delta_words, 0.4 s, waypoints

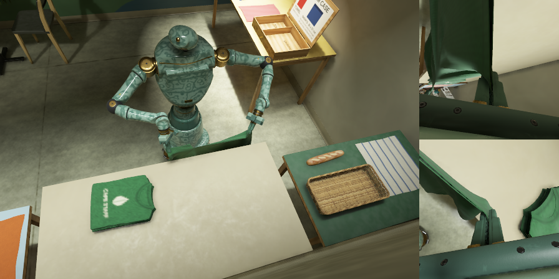R -151 1342 714, 20 84 -51, -23 -46 -86, 3. L 370 1337 871, -36 61 -71, 74 -28 -62, 3. Base. Camera 2293, 7 86 51, 100 -8 0

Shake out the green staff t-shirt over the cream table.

R right 20 down 30 near 50 tipnear 6 cw 2 tipright 3 open 1 L right 20 down 30 near 40 ccw 1 tipright 1 open 1 B500500500
